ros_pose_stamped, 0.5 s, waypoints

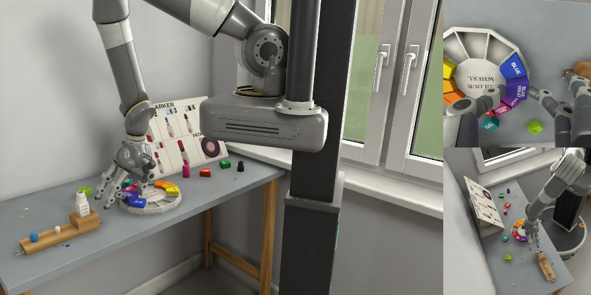R 473 7 58, 18 -1 -98, 40 91 7, 36, tips 0 -31 176, 30 95 176, 0 29 178, -30 94 176. Camera -166 835 541, 35 -88 -31, -93 -37 1
pose: {position: {x: 0.4735, y: 0.0074, z: 0.0577}, orientation: {x: 0.208, y: 0.974, z: 0.015, w: 0.089}}
gripper: {position: 0.0364}
thumb: {thumb_x: 0.0000, thumb_y: -0.0312, thumb_z: 0.1757}
index: {index_x: 0.0303, index_y: 0.0948, index_z: 0.1763}
middle: {middle_x: 0.0000, middle_y: 0.0285, middle_z: 0.1779}
ring: {ring_x: -0.0303, ring_y: 0.0945, ring_z: 0.1764}

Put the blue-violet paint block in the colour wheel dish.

pose: {position: {x: 0.4730, y: 0.0075, z: 0.0455}, orientation: {x: 0.207, y: 0.974, z: 0.015, w: 0.089}}
gripper: {position: 0.0214}
thumb: {thumb_x: 0.0000, thumb_y: -0.0218, thumb_z: 0.1737}
index: {index_x: 0.0303, index_y: 0.0949, index_z: 0.1762}
middle: {middle_x: 0.0000, middle_y: 0.0130, middle_z: 0.1734}
ring: {ring_x: -0.0303, ring_y: 0.0944, ring_z: 0.1765}
